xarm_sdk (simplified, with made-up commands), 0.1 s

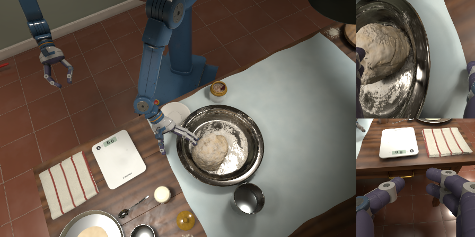R 582 -282 187, 65 57 -50, 67 -74 3, 28, tips 0 -23 146, 12 22 147, -12 22 147. L 683 248 77, 31 61 -72, 37 -78 -50, 126, tips 0 79 144, 12 -73 147, -12 -79 145. Camera 984 389 997, -41 -17 -90, -29 95 -5
right.set_servo_cartesian([581.6, -281.9, 187.4, 177.1, -59.7, 44.8])
right.set_gripper_position(186)
right.move_thumb(0.0, -23.1, 145.7)
right.move_index(11.5, 21.6, 146.6)
right.move_middle(-11.5, 21.6, 146.6)
left.set_servo_cartesian([683.0, 248.3, 76.7, -145.3, -28.2, 7.5])
left.set_gripper_position(850)
left.move_thumb(0.0, 78.7, 144.2)
left.move_index(11.5, -73.4, 146.9)
left.move_middle(-11.5, -78.6, 144.9)

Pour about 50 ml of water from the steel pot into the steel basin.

right.set_servo_cartesian([584.4, -257.4, 189.0, 185.8, -60.3, 37.6])
right.set_gripper_position(189)
right.move_thumb(0.0, -23.2, 145.7)
right.move_index(11.5, 21.9, 146.7)
right.move_middle(-11.5, 21.9, 146.7)
left.set_servo_cartesian([682.9, 256.0, 121.7, -141.4, -29.5, 0.2])
left.move_thumb(0.0, 75.8, 144.9)
left.move_index(11.5, -74.3, 146.9)
left.move_middle(-11.5, -75.4, 146.2)
